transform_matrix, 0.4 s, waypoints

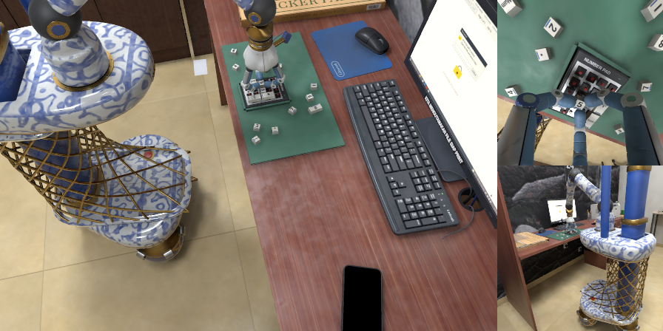R 524 -20 789, -1 0 -100, 13 -99 0, 15, tips 0 -15 132, 14 8 132, -14 8 132. Base. Camera 484 -822 1672, -1 52 -85, 100 -5 -4
matrix: 0.991 0.134 -0.006 0.524 0.134 -0.991 0.001 -0.020 -0.006 -0.002 -1.000 0.789; gripper: 0.015; thumb: 0.000 -0.015 0.132; index: 0.014 0.008 0.132; middle: -0.014 0.008 0.132
base: 0.000 0.000 0.000

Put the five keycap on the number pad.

matrix: 0.991 0.133 -0.006 0.525 0.133 -0.991 0.000 -0.020 -0.006 0.000 -1.000 0.784; gripper: 0.000; thumb: 0.000 -0.011 0.130; index: 0.007 0.004 0.128; middle: -0.006 0.005 0.127
